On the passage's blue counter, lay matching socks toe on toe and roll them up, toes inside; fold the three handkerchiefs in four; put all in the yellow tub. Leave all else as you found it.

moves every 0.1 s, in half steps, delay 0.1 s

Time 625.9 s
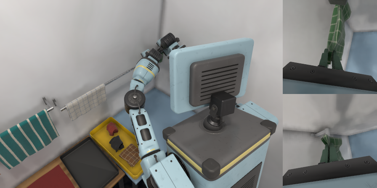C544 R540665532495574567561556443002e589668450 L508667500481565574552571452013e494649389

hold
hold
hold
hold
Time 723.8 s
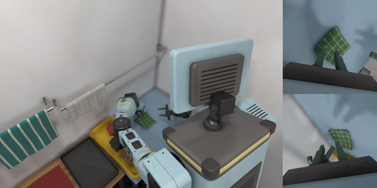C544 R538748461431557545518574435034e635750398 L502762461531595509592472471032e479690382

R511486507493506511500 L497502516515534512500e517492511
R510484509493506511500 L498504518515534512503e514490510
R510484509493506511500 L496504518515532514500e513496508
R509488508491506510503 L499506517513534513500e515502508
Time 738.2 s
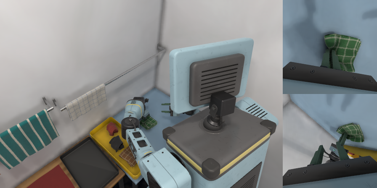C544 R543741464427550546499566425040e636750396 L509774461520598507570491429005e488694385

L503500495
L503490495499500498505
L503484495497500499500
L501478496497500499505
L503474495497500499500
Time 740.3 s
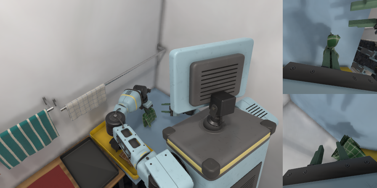C544 R543741464427550546499566425040e636750396 L514739448526596499569480431003e471676379

L503494495
hold
hold
hold
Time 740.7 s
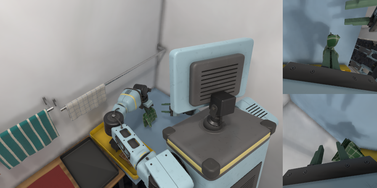C544 R543741464427550546499566425040e636750396 L515736447527596498569479431003e469675378

hold
L500500500
hold
hold
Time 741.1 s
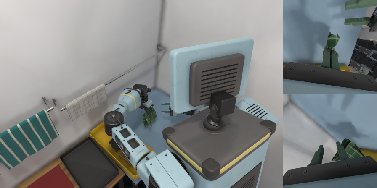C544 R543741464427550546499566425040e636750396 L515736447527596498569479431003e469675378

hold
hold
hold
hold
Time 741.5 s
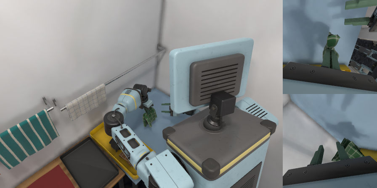C544 R543741464427550546499566425040e636750396 L515736447527596498569479431003e469675378

hold
hold
hold
hold
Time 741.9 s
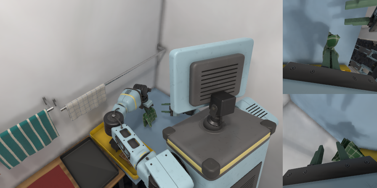C544 R543741464427550546499566425040e636750396 L515736447527596498569479431003e469675378

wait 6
L501486485e489484493
L500470470498502501500
L497464461496502501500
L495470455
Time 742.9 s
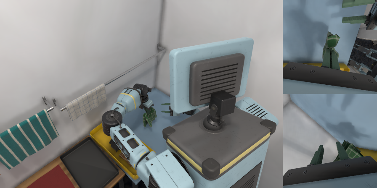C544 R543741464426550546499566425040e636750396 L515733444527596498569479431003e467672376

L493472454496502501500
L492476450
L491482448497502499500
L490488444496502499500
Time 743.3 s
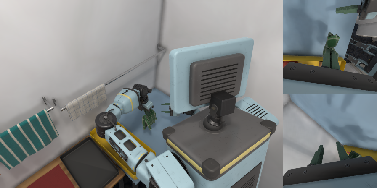C544 R543741464427550546499566425040e636750396 L514727434526597495569478431003e461668370

L486494439494502502500e469488464
L482498434497504503500e467486458
L477498425496504501500
L475498420494504502500
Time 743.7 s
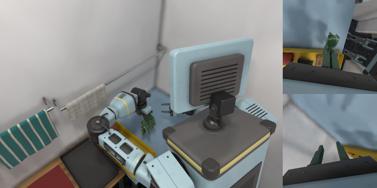C544 R543741464427550546499566425040e636750396 L511725421525597493567478430003e454666362

L472500417494502502500
L472500419495502504500
L474498424494504502500
L476500430494504502500
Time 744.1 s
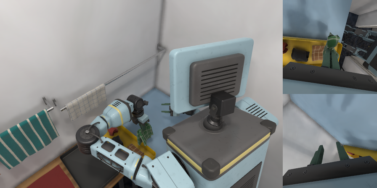C544 R543741464426550546499566425040e636750396 L505725404523597490567477429003e446666349

L478504436e476494443
L479510439
L483514444
L485520448
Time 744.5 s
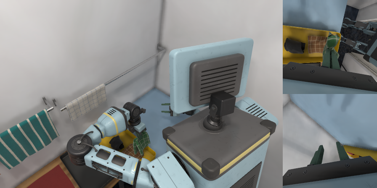C544 R543741464427550546499566425040e636750396 L501726391522597487566476428003e441665337

L486524458
L492526469
L495528480
L497528486
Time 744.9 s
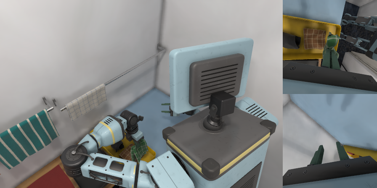C544 R543741464427550546499566425040e636750396 L498731380522597487566476429003e438668328

L499528492
L502530493
L501532496
L499532496
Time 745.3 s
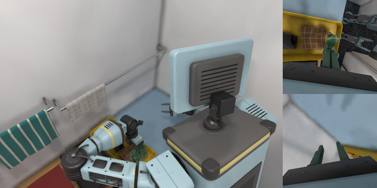C544 R543741464427550546499566425040e636750396 L498736378522597487566476429003e438671326

L499520498
hold
hold
hold
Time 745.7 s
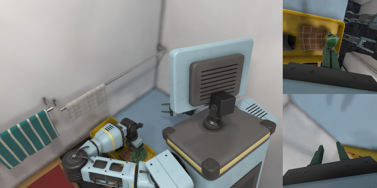C544 R543741464427550546499566425040e636750396 L498742377521597487566476428003e438673326

hold
hold
hold
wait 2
L496510506497500499500
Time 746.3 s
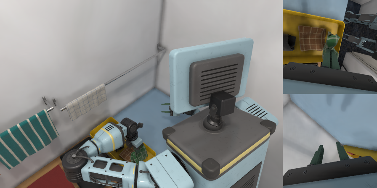C544 R543741464427550546499566425040e636750396 L498741377521597487566476428003e438673326

L489518512496498495500
L487522513496498493500e503504508
L486520513496498495500
L484518516495500497500
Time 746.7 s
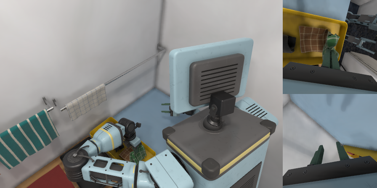C544 R543741464427550546499566425040e636750396 L495745379525596484565472430003e438674327

L483518518495500497500
L481516519495498497500
L481516519
L481516519497498499500
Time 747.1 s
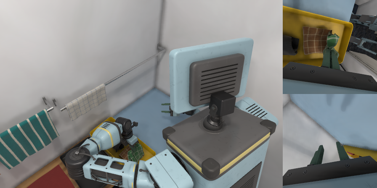C544 R543741464427550546499566425040e636750396 L492749383527594481565468432003e439676330

L481518519496500499500
L482518517495500497500
L484520516
L486522513499500498500
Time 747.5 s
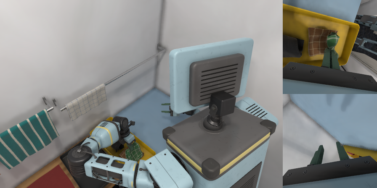C544 R543741464427550546499566425040e636750396 L488753387528593478565465433003e440678333

L487522513499500498500
L487522513497500499500
L487522513497500499500
L491522510
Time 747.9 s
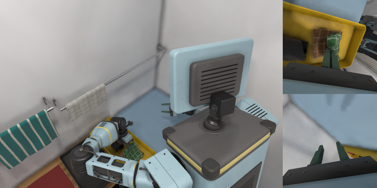C544 R543741464427550546499566425040e636750396 L485757389529593477565463433003e441681335

L492522507
L492520507
L494520508
L494522506
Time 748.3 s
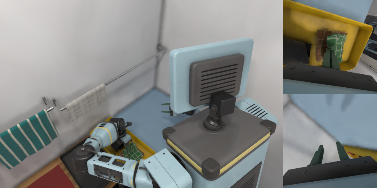C544 R543741464427550546499566425040e636750396 L483762391530593477564463433003e442683337

L495522504e503504509
L497512503
hold
L500500500
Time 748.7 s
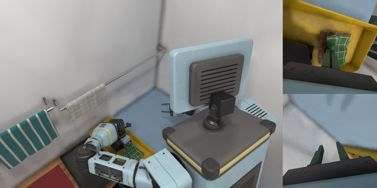C544 R543741464427550546499566425040e636750396 L482766392530593477564463433003e442684338

hold
L502502499
L504508499503500503500
L507514496508500506500
L507516496511498507500
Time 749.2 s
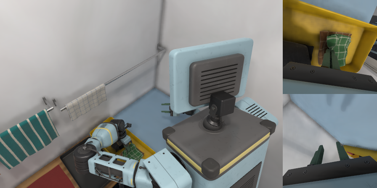C544 R543741464427550546499566425040e636750396 L483766392529593478565464433003e443684338

L503514497511498507500
L502510499509500508500
L502506499509500508500
hold
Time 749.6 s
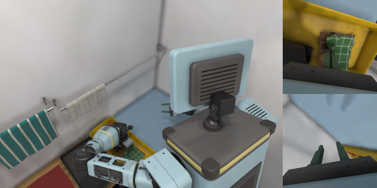C544 R543741464427550546499566425040e636750396 L484769392524596485567473431003e442685336

L500502500503500501500
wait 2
L500500500
hold
L498500501500500500510
L497500503500500500506
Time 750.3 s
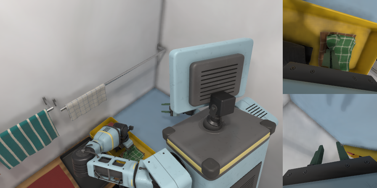C544 R543741464427550546499566425040e636750396 L484770392522597488567476430003e442685335

L496500506500500500510
L496498506
L494498506500500500507
L492496507
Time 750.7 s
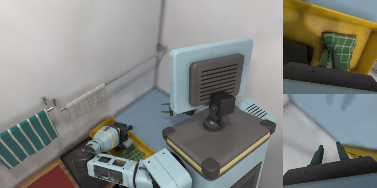C544 R543741464427550546499566425040e636750396 L483769392522597487567476430014e442685335

L494496506500500500507
L494496506
L496492506501500502500
L496486506504500505500
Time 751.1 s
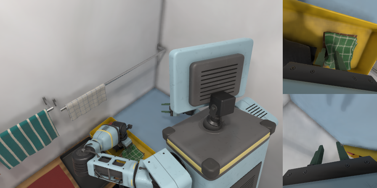C544 R543741464427550546499566425040e636750396 L481769394522597488567476430028e442684336

L495478504506500506503
L496472501506500506500
L496464501506500506500
L497458503506500506500
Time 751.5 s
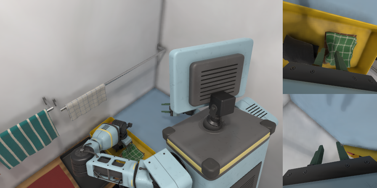C544 R543741464427550546499566425040e636750396 L481764395518598491568481430031e441682335

L498466501506500504500e495476491
L498482501
hold
hold
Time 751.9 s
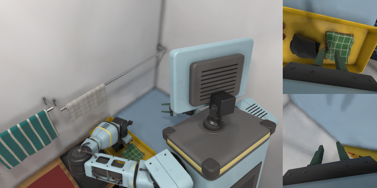C544 R543741464427550546499566425040e636750396 L480758395515599495569486429031e440678333

hold
L499508484504492505495
L497514467506484513500
L496516463507482515495
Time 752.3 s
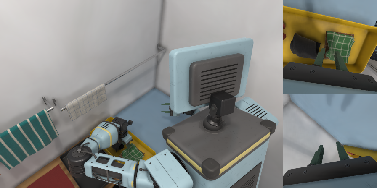C544 R543741464427550546499566425040e636750396 L480758394513599496570488430027e440678331

L494516470509482514500
L493518479509482514495
L492520484506482513500
L492522490503488508497
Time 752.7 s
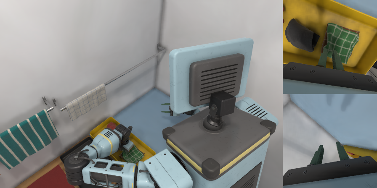C544 R543741464427550546499566425040e636750396 L479762387503600503580500440017e438679325

L492522494
L491522499
L490524501
L490520501
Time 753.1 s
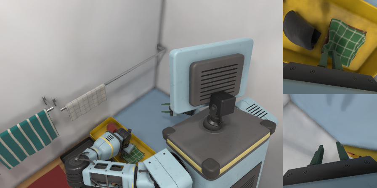C544 R543741464427550546499566425040e636750396 L477766386499600505583503445014e439681324

L489516499
L489514499
L489514499
L492510501
